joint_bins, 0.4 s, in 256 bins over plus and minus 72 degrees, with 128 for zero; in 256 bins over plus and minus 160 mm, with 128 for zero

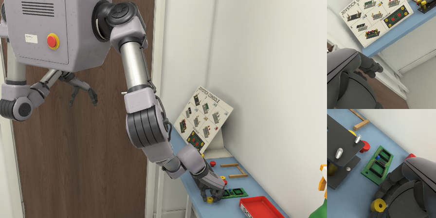R joints -44 31 91 -24 -37 95, 177 -521 815, 0 0 -100, 61 -80 0, 19, tips 15 30 124, 22 64 126, 5 64 125, -12 43 56, -28 41 51. L joints -17 -2 139 25 -94 -39, 320 190 1019, 0 0 -100, -70 72 0, 96, tips 15 12 123, 26 -105 124, 5 -106 125, -16 -106 122, -40 -102 103. Torso joints 615. Base. Camera -721 -684 1484, 87 37 -34, 41 -91 6

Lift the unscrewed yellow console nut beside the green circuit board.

128 128 128 128 128 128 65 128 124 128 128 132 128 128 132 128 128 128 128 128 128 128 128 128 128 128 128 128 255 128 128 128 128 128 128 128 128 128 128 128 128 128 128 128 128 128 128 128
